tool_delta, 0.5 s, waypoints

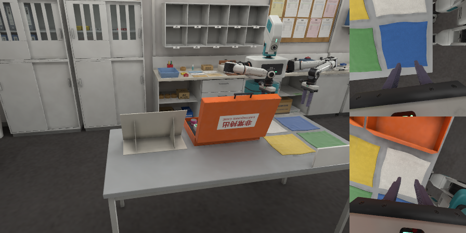R 713 653 1689, -1 100 0, -34 0 94, 46. L 1075 653 1752, 0 100 1, -24 -1 97, 46. Base. Camera 823, 1 41 91, 100 -1 0

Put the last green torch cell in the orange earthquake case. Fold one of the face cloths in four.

R336461549500499514500 L451489576500500504500 B500500500
